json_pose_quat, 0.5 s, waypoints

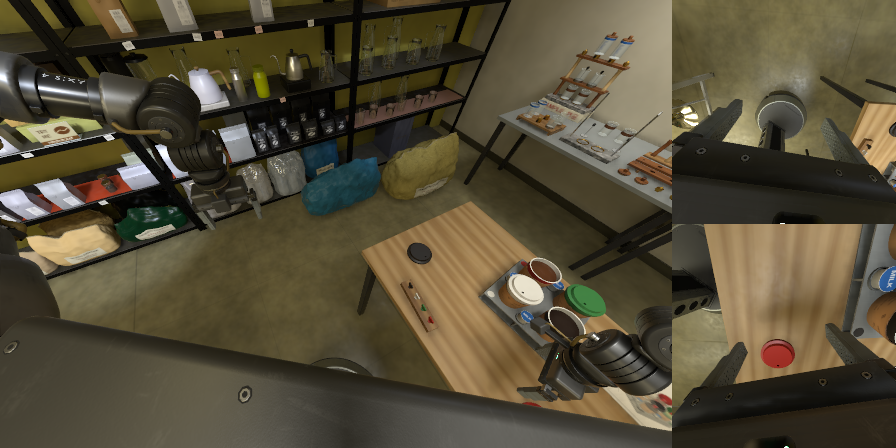R 241 -452 134, 0 0 -100, 79 -62 0, 110. L 450 330 312, 0 0 -100, 44 -90 0, 110. Base. Camera 124 11 776, 60 9 -80, 15 -99 0
{"right": {"position": [0.241, -0.452, 0.134], "rotation": [0.000, 0.899, 0.439, -0.001], "gripper": 0.110}, "left": {"position": [0.450, 0.330, 0.312], "rotation": [0.002, 0.974, 0.226, 0.001], "gripper": 0.110}, "base": [0.000, 0.000, 0.000]}

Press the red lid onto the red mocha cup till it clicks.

{"right": {"position": [0.140, -0.511, 0.048], "rotation": [0.002, 0.929, 0.371, -0.001]}}
